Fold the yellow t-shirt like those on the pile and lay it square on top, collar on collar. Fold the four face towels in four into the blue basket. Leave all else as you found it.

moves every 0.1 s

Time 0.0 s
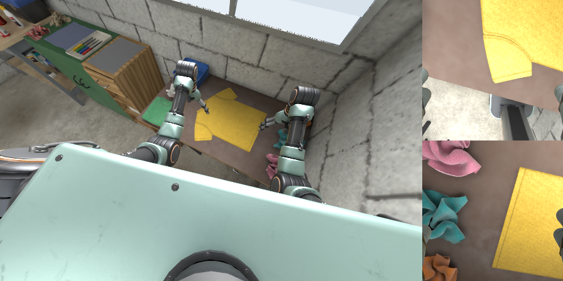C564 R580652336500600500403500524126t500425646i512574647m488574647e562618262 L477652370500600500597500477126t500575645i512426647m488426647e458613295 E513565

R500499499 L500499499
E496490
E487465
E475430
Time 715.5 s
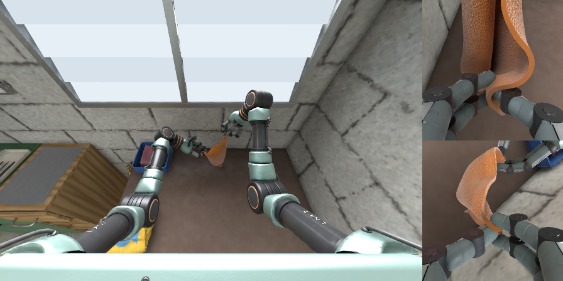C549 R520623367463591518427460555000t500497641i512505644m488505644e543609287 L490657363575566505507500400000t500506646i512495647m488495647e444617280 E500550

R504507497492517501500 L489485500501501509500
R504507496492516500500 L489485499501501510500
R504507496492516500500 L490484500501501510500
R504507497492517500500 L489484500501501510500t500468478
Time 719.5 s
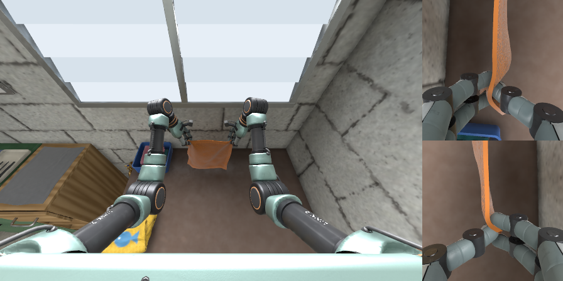C549 R526636365473596507501493600000t500497641i512505644m488505644e545610287 L472636365535594506501506400000t500505646i512495647m488496647e449611287 E500550

hold
hold
hold
hold
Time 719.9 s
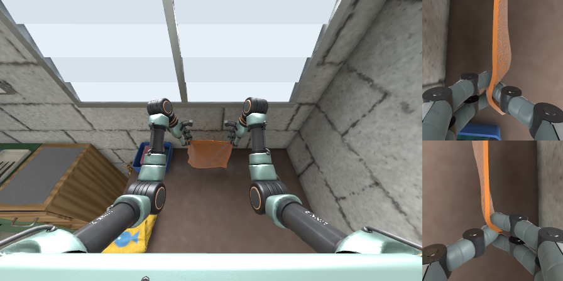C549 R526636365473596507501493600000t500497641i512505644m488505644e545610287 L472636365535594506501506400000t500505646i512495647m488496647e449611287 E500550

hold
hold
hold
hold
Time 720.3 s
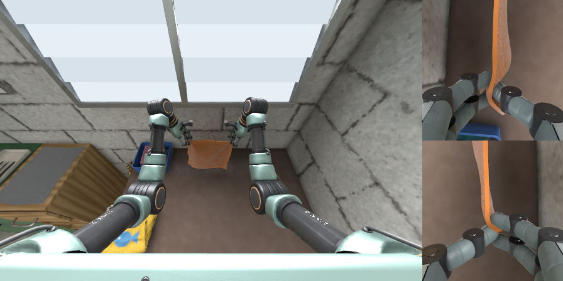C549 R526636365473596507501493600000t500497641i512505644m488505644e545610287 L472636365535594506501506400000t500505646i512495647m488496647e449611287 E500550

hold
hold
hold
hold
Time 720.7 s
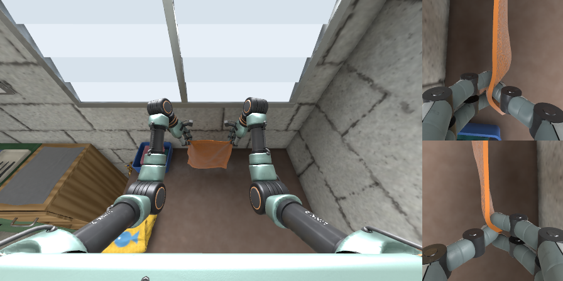C549 R526636365473596507501493600000t500497641i512505644m488505644e545610287 L472636365535594506501506400000t500505646i512495647m488496647e449611287 E500550

hold
hold
hold
hold
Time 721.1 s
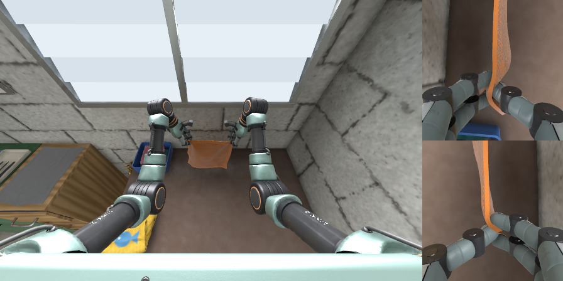C549 R526636365473596507501493600000t500497641i512505644m488505644e545610287 L472636365535594506501506400000t500505646i512495647m488496647e449611287 E500550

hold
hold
hold
hold
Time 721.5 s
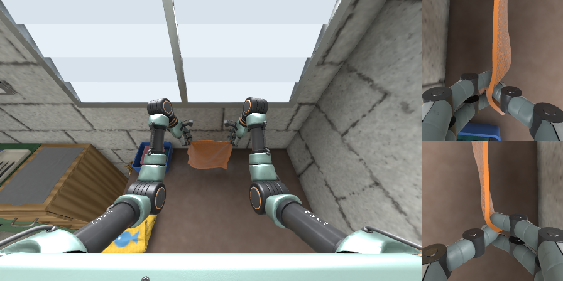C549 R526636365473596507501493600000t500497641i512505644m488505644e545610287 L472636365535594506501506400000t500505646i512495647m488496647e449611287 E500550

hold
hold
hold
hold
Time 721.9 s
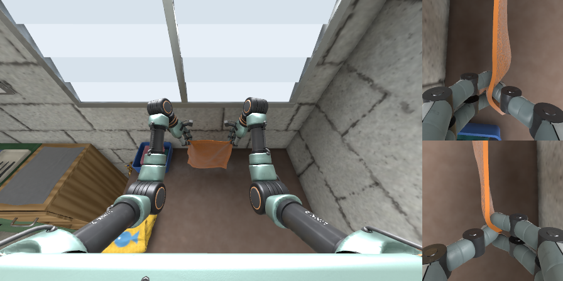C549 R526636365473596507501493600000t500497641i512505644m488505644e545610287 L472636365535594506501506400000t500505646i512495647m488496647e449611287 E500550

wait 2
R501505497 L500506498
R501512496 L500513496501500500500
R501516495 L500517495
R501515496 L500517495
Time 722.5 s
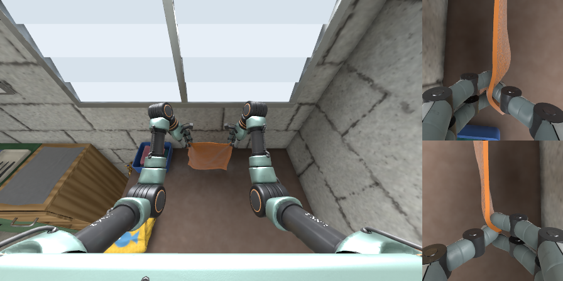C549 R527641364473596507501493600000t500497641i512505644m488505644e545612284 L472642364535594507501507400000t500505646i512495647m488496647e449613284 E500550

R501515496 L500517496
R501515495 L499517495
R501514489499500502500 L499515490500500501500
R501513483498500504500 L500513483499500501500
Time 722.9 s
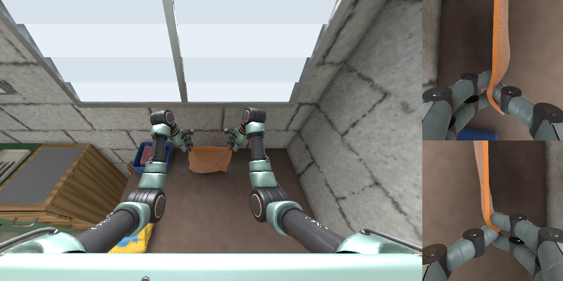C549 R527647362472596507501494600000t500497641i512505644m488505644e546614281 L472648362534594506501507400000t500505646i512495647m488496647e449615281 E500550

R501512479498500505500 L501511480
R501512479499499505500 L501511479499500500500
R501512479499499505500 L500512479498500500500
R501512480499500504500 L500513480
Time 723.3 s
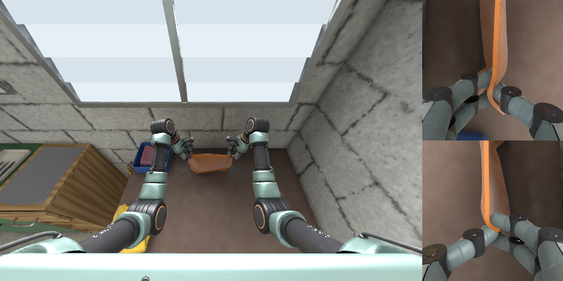C549 R527652354465594504501496600000t500497641i512505644m488505644e548619275 L472654355534594505501505400000t500505646i512495647m488496647e450620275 E500550

R501515480499500503500 L500515480
R500518480499500502500 L500518480501500499500
R500519480500500502500 L500519479
R500519479500500502500 L500519479501500499500
